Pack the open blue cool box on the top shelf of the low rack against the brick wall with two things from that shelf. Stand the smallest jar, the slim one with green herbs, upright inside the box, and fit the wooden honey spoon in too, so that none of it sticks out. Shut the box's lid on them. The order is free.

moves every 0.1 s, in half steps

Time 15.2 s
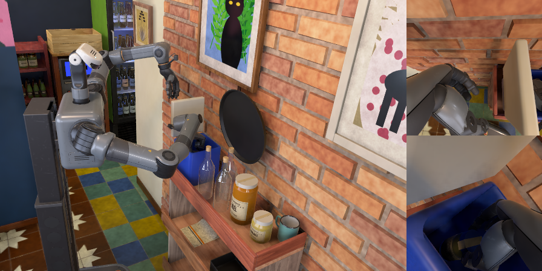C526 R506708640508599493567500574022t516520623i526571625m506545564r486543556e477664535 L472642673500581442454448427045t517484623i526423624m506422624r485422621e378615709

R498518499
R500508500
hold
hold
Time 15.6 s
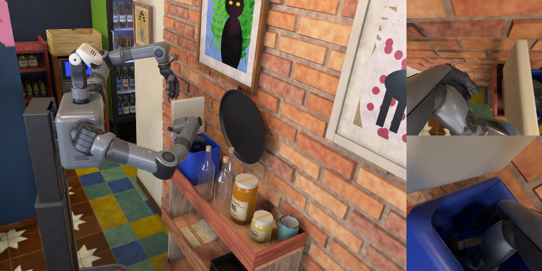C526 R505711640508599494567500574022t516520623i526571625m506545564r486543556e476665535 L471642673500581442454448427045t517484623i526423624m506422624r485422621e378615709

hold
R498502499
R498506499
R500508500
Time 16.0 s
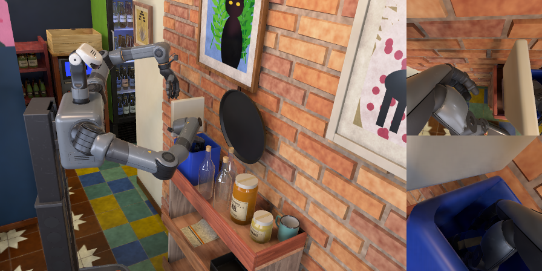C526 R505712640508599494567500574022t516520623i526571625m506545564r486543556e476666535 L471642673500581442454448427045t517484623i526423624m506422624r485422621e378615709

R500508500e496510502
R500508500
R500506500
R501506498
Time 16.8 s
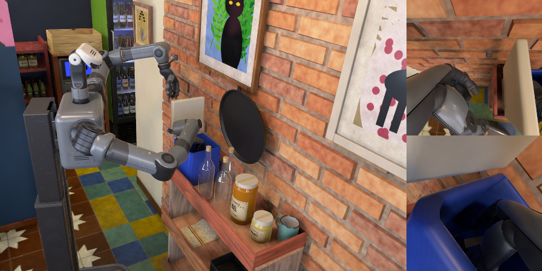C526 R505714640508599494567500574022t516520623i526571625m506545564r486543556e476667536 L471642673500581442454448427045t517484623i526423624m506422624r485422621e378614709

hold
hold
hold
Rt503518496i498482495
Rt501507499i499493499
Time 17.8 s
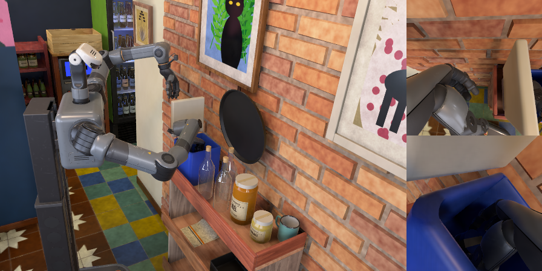C526 R505714640508599494567500574026t516517623i526574625m506545564r486543556e476667535 L471642673500581442454448427045t517484623i526423624m506422624r485422621e378614709

Ri501506500m500499505r500499505
Rm500500506
Ri500502500m500500506r500499505
Rm500500506r500499505
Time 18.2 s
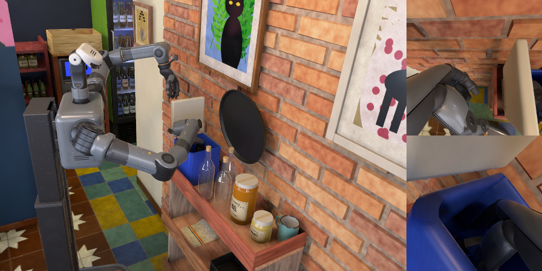C526 R505714640508599494567500574033t517513623i527580625m506545569r487542561e476667535 L471642673500581442454448427045t517484623i526423624m506422624r485422621e378614709

R500488500r500499505
R500472500m500499504r500499504
R498456499
R498446499
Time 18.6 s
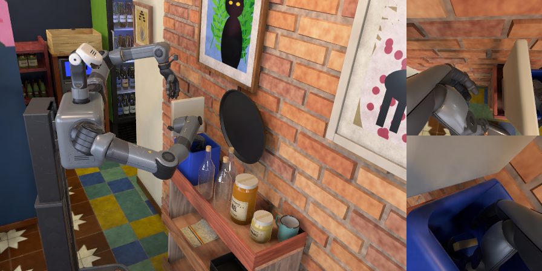C526 R506708640508599494567500574033t517513623i527580625m506544575r487540566e477665535 L471642673500581442454448427045t517484623i526423624m506422624r485422621e378614709

R497436501
R499426502e508472507
R500422500e508470507
R500426500e507468511
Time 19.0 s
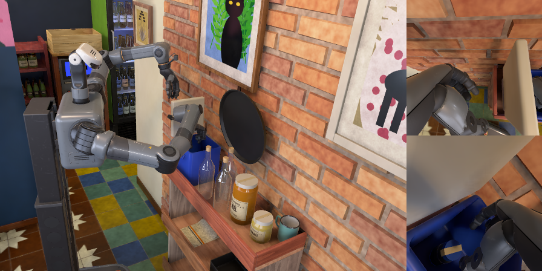C526 R505693640508599494567499574033t517513623i527580625m506544575r487540566e478658536 L471642673500581442454448427045t517484623i526423624m506422624r485422621e378614709

R500434500
R500444500
R500466500
R500486500
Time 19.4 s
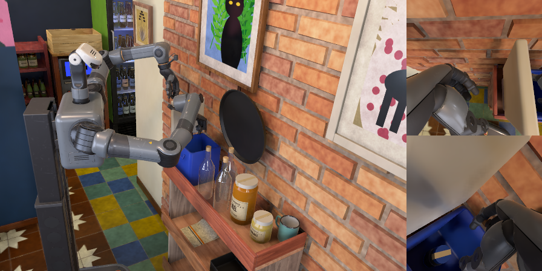C526 R505682640508599494567499574033t517513623i527580625m506544575r487540566e479653538 L471642673500581442454448427045t517484623i526423624m506422624r485422621e378614709

hold
hold
R501478498t500495500i501505500
R500458496500504500500t500490500i501510500
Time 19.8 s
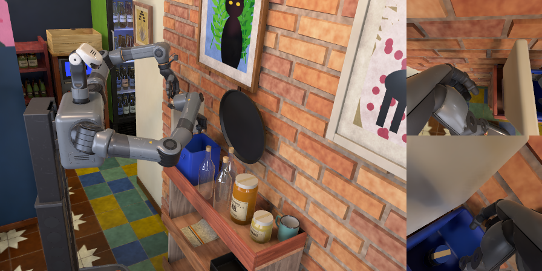C526 R505680640508599493567500574033t517512623i527581625m506544575r487540566e480652538 L472642673500581442454448427045t517484623i526423624m506422624r485422621e378614709

R503452483503508499500t500485500i502515500
R505456471503510499500t500486501i501517500
R513458454503512499500t500485499i501513499e501492470
R518460437503516499500t500489498i501510498
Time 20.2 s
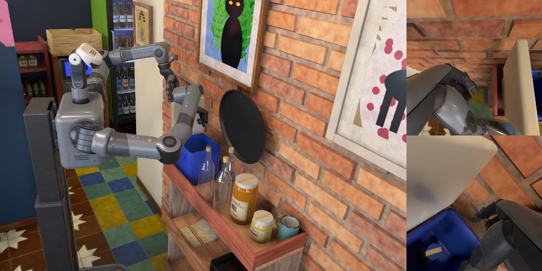C526 R507670634508600495572498569061t517494624i529601625m506544575r487540566e480648534 L471642673500581442454448428045t517484623i526423624m506422624r485422621e378614709

R523464421503518499500t500493498
R525466410501518498500
R524470403500518500500
R524472403499518502500
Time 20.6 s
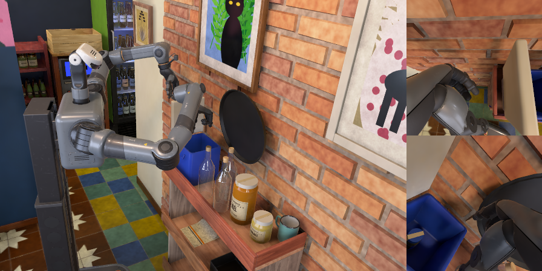C526 R512663618508600495580496560070t517488622i529605624m506544575r487540566e478645519 L472642673500581442454448428045t517484623i526423624m506422624r485422621e378615709

R525476401497518501500e482496436
R527478402498518499500
R527484402497518501500
R526486400497518501500
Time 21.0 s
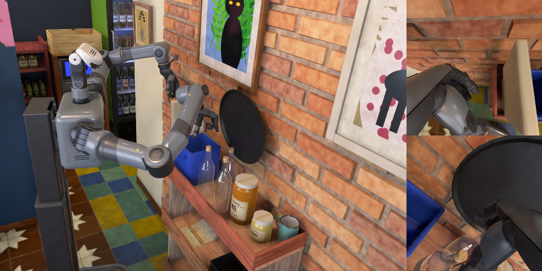C526 R518658594507600493588497547070t517487622i529605624m506544575r487540566e474644504 L471642673500581442454448428045t517484623i526423624m506422624r485422621e378614709

R526488400497518501500
R524494400496518502500
R524504400496518502500
R524512400495518504500e464500447
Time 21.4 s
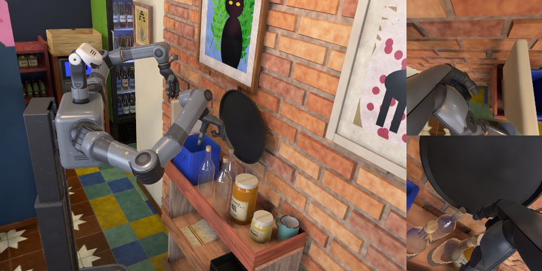C526 R523657572505599491594498534070t517487622i529605624m506544575r487540566e465642491 L471642673500581442454448428045t517484623i526423624m506422624r485422621e378614709

R521524401494516506500
R520534405495514509500
R519546412494514510500
R518558418493512512500
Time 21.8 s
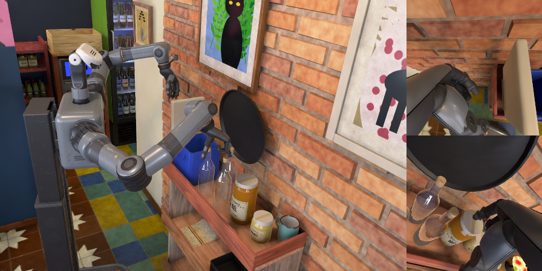C526 R528664551498599487597505523070t517487622i529605624m506544575r487540566e457642481 L471642673500581442454448427045t517484623i526423624m506422624r485422621e378615709

R516570426493508517500
R516578433493506517500
R515582442494506518500
R514584448494506518500
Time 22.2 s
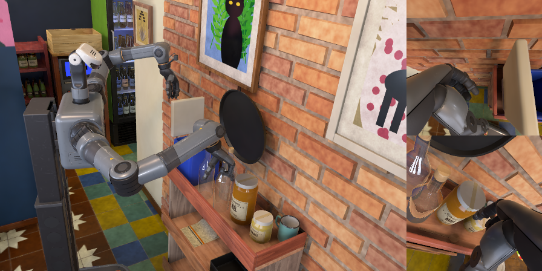C526 R531680536484597483597519518070t517487622i529605624m506544575r487540566e452644478 L471642673500581442454448427045t517484623i526423624m506422624r485422621e378615709

R514582457494504518500
R513576466495504516500
R512568475496502514500
R508562482496502511500
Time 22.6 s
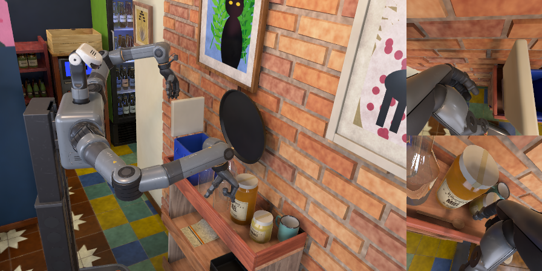C526 R533697528472594480594531514070t517487622i529605624m506544575r487540566e454649479 L471642673500581442454448427045t517484623i526423624m506422624r485422621e378615709

R506554490497502510500
R503546495499502509500
R502536497
R500526500499500502500
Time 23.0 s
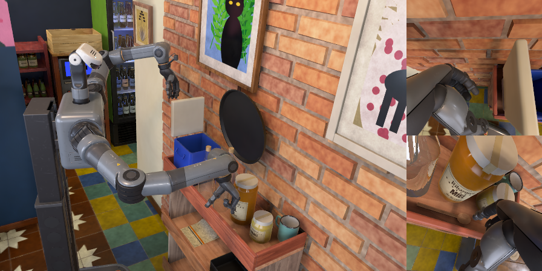C526 R534707526465592479592538513070t517487622i529605624m506544575r487540566e455653481 L472642673500581442454448427045t517484623i526423624m506422624r485422621e378615709

R500514500
hold
hold
hold
Rm500500501
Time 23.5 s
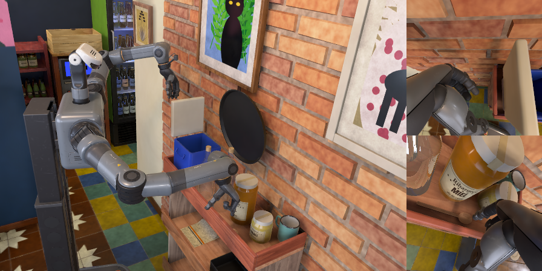C526 R534709526465591479592538513070t517487622i529605624m506544575r487540566e456654481 L471642673500581442454448427045t517484623i526423624m506422624r485422621e378615709

Rm500501511r500499505
Rm500511531r500502526
Ri500501500m500540546r498529550
Rm500560538r496557549
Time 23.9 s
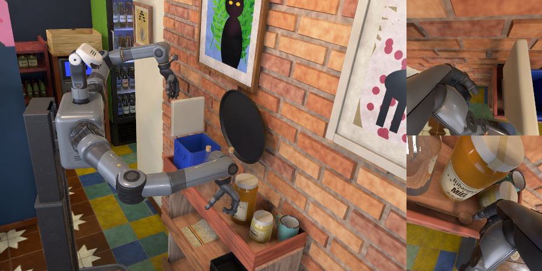C526 R534709526465591479592538513081t517487622i529605624m506564616r487550605e456654481 L471642673500581442454448427045t517484623i526423624m506422624r485422621e378615709

Rm500553519r495558529
Rm500529503r496543506
Rm500511499r498517498
Rr499509498
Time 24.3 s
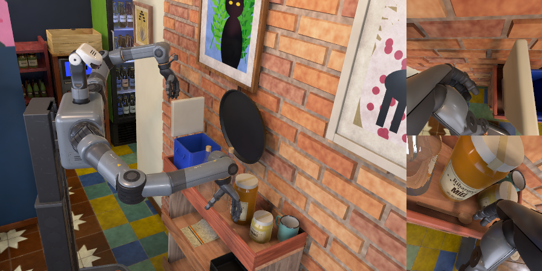C526 R534709526465591479592538513096t517487622i529606624m506605625r482603622e456654481 L471642673500581442454448427045t517484623i526423624m506422624r485422621e378615709

R500506500
R502520501498500499500r500503500e499512502
R502534501e501520505
R503542502497502501500
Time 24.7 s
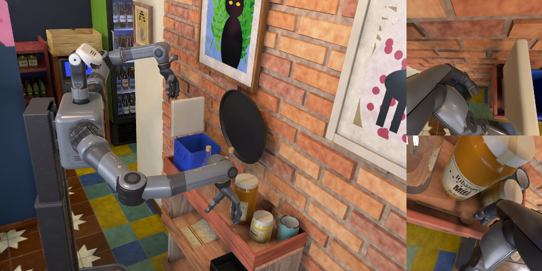C526 R534714526465591478592538512096t517487622i529606624m506607625r482607621e456656482 L471642673500581442454448427045t517484623i526423624m506422624r485422621e378615709

R506542501496504500500
R506540501
R507534504
R509526505
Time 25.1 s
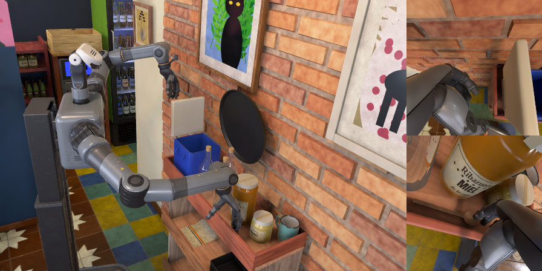C526 R535722526465591477592538510096t517487622i529606624m506607625r482607621e457660484 L471642673500581442454448427045t517484623i526423624m506422624r485422621e378615709

R514516508
R519506511
R523500516
R524500514
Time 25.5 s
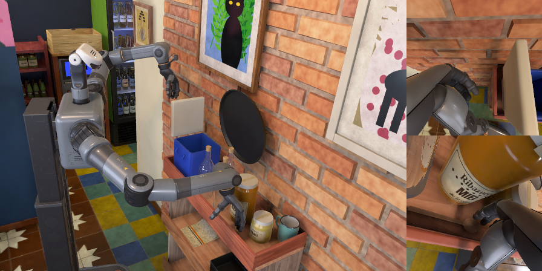C526 R540724529465591477592538510096t517487622i529606624m506607625r482607621e460661488 L471642673500581442454448427045t517484623i526423624m506422624r485422621e378615709

R524500514
R522500513
R522498513
R523498516
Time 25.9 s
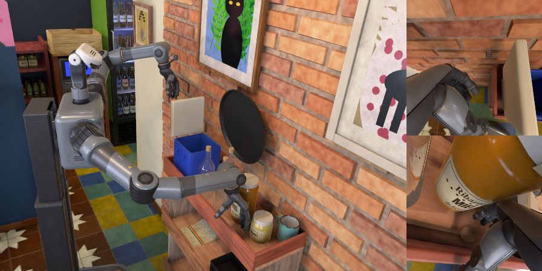C526 R545724531465591477592538510096t517487622i529606624m506607625r482607621e464662493 L471642673500582442454449427045t517484623i526423624m506422624r485422621e378615709

R526498515498500499500
R526500511
R525498501
R519498491 L502500501
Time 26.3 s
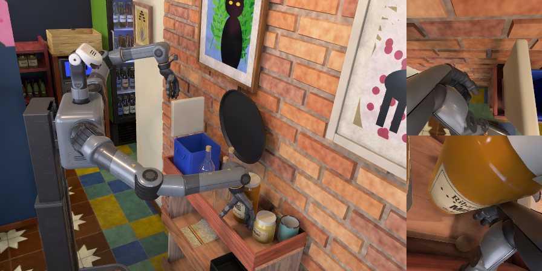C526 R550724532465591477592537509096t517487622i529606624m506607625r482606621e467662498 L471642673500581442455448427045t517484623i526423624m506422624r485422621e378615709

R516498484 L501500498
R512500484
R497500489
R481500496 L500500500
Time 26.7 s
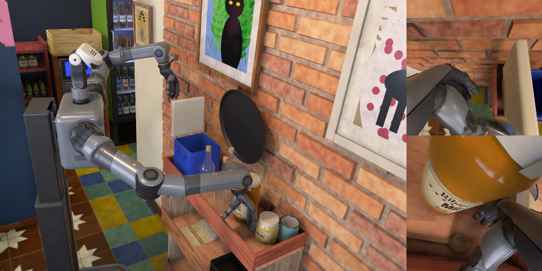C526 R551724530466591477592537510096t517487622i529606624m506607625r482607621e467661498 L472642673500581442454448427045t517484623i526423624m506422624r485422621e378615709

R466500499
R454500499
R450500499497496498500
R452498502490490497500e476500470
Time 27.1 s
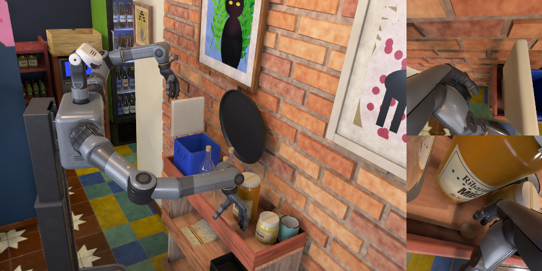C526 R543724530467591475593536510096t517487622i529606624m506607625r482607621e462661491 L472642673500581442454448428045t517484623i526423624m506422624r485422621e378615709

R455498506482482494500
R457498507479478492500
R459498506477476491500
R462498506477476491500
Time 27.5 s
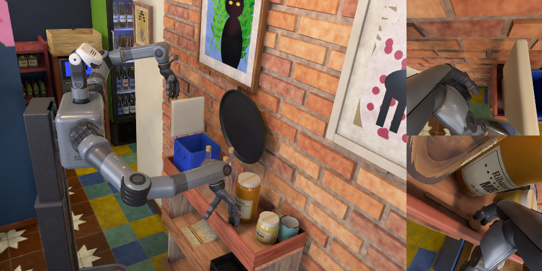C526 R533723531479587455592533521096t517487622i529606624m506607625r482607621e458659485 L472642673500581442454448428045t517484623i526423624m506422624r485422621e378614709

R463504504479478492500
R471508502484484495500
R482512499490492497500
R491514499496496500500
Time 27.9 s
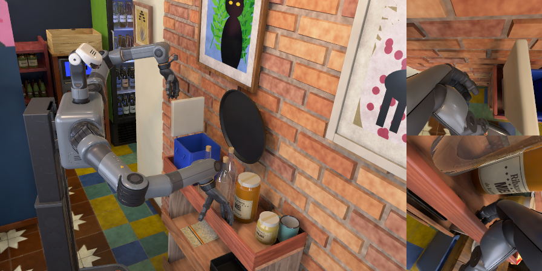C526 R527725530488583445591531527096t517487622i529606624m506607625r482607621e456658483 L471642673500581442454448427045t517484623i526423624m506422624r485422621e378614709

R497512498
hold
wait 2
R500500500
R500504500
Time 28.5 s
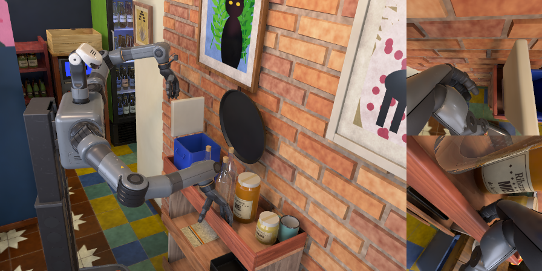C526 R527726530488582445591532527096t517487622i529606624m506607625r482607621e456658483 L471642673500581442454448427045t517484623i526423624m506422624r485422621e378614709

R500508500
R500510500
R500508500
R498508499
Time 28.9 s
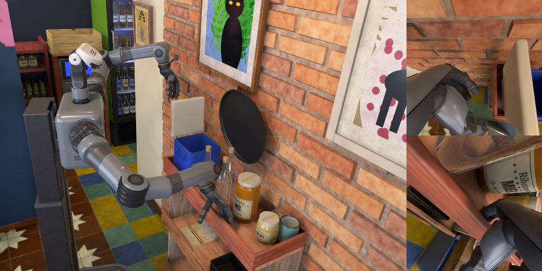C526 R527728530488582445591532527096t517487622i529606624m506607625r482607621e456659483 L472642673500581442454448427045t517484623i526423624m506422624r485422621e378614709

R498508499
R500508500
R500508500
R500508500
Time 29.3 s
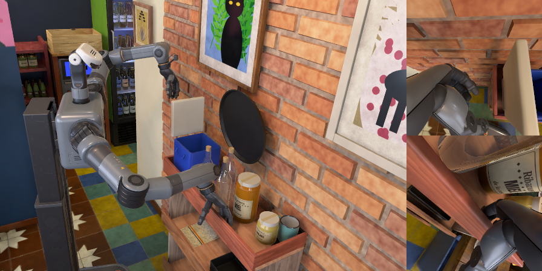C526 R527730530488583445591532527096t517487622i529606624m506607625r482607621e456659483 L471642673500581442454448427045t517484623i526423624m506422624r485422621e378614709

R500508500
R498500499
hold
R501500498i500501500
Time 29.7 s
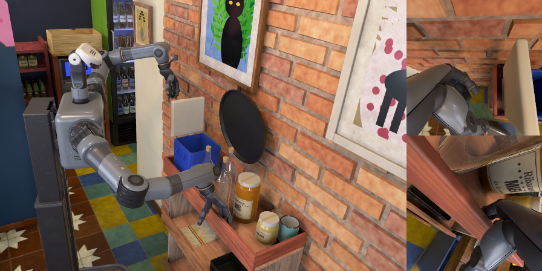C526 R527730530488583445591531527096t517487622i529606624m506607625r482607621e456659483 L471642673500581442454448427045t517484623i526423624m506422624r485422621e378614709

hold
hold
hold
hold
R500500500502502501500
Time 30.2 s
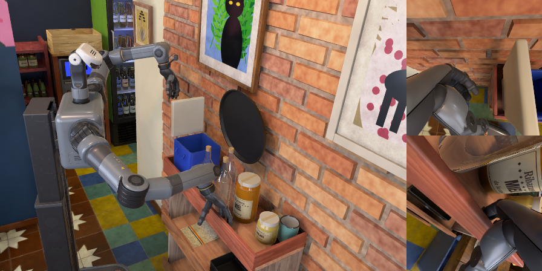C526 R527730530488583445591532527096t517487622i529605624m506607625r482607621e456659483 L471642673500581442454448427045t517484623i526423624m506422624r485422621e378614709

R503502499
R508504502
R511504504
R516504505
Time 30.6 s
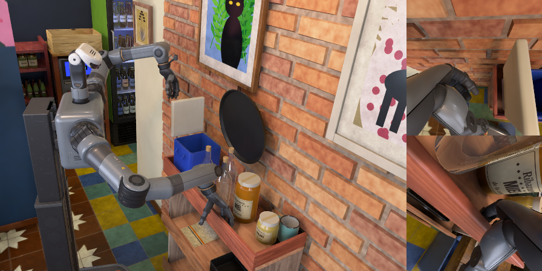C526 R529730531487583446591532527096t517487622i529604624m506607625r482607621e457660484 L471642673500581442454448427045t517484623i526423624m506422624r485422621e378614709

R518502506i500504499
R518502506
R516504505i500504499
R516504505i500504499
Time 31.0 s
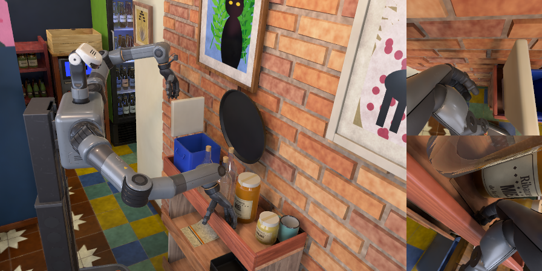C526 R532730532487583446591532527096t517487622i529605624m506607625r482607621e459661486 L471642673500581442454448427045t517484623i526423624m506422624r485422621e378614709

R516502505
R518502506i500504499
R518504506
R516504505
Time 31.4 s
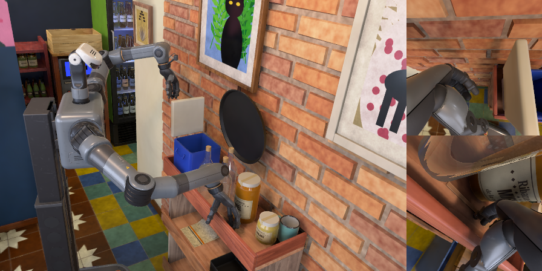C526 R536730533487583446591532527096t517487622i529606624m506607625r482607621e460661489 L471642673500581442454448427045t517484623i526423624m506422624r485422621e378614709

R511502504
R508502502
R503502502500500500500
hold
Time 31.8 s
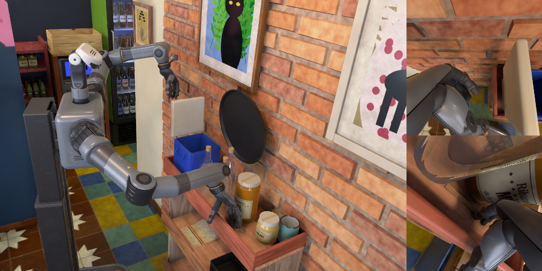C526 R537730533487583446591531527096t517487622i529606624m506607625r482607621e461662490 L471642673500581442454448427045t517484623i526423624m506422624r485422621e378614709

R500502500
R498498499
R495486497
R494474494505500499500i500502500
R494468494517502491500i500499500
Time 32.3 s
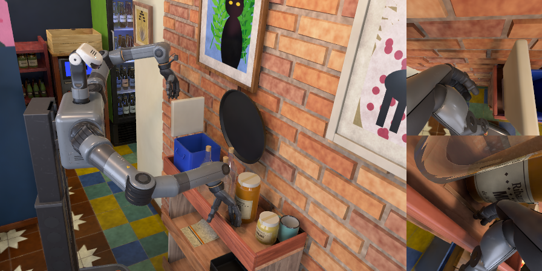C526 R536727533488584447591531527096t517487622i529607623m506607625r482607621e460660488 L472642673500581442455448427045t517484623i526423624m506422624r485422621e378614709

R497470494522502485500
R503472490522502485500
R514480487523502488500
R530486480526504487500
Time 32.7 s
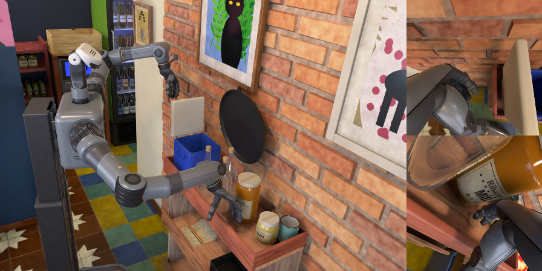C526 R537722532496593462594516530096t517487622i529606623m506607625r482607621e454657481 L471642673500581442454448428045t517484623i526423624m506422624r485422621e378614709

R542490476524504486500
R543492474522502485500
R537492476521502487500
R530494480518502490500
